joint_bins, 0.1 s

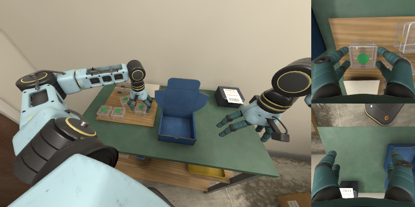R joints 95 25 -83 95 96 -99 -50, 457 -53 165, 0 0 -100, -51 86 0, 112, tips 19 -66 131, 19 66 131, -19 66 131, -19 -66 131. L joints 24 85 -28 120 84 -89 -29, 383 371 56, 0 0 -100, -48 88 0, 62, tips 19 39 131, 19 -39 131, -19 -39 131, -19 39 131. Torso joints 670. Base. Head 39 47. Camera 115 52 520, 53 43 -73, 63 -78 0

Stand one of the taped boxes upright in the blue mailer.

128 128 128 128 128 128 128 255 128 128 128 128 128 128 128 128 128 128 128 128 128 128 128 128 128 128 128 96 128 124 128 128 133 127 128 133 127 128 123 127 128 128 128 128 128 128
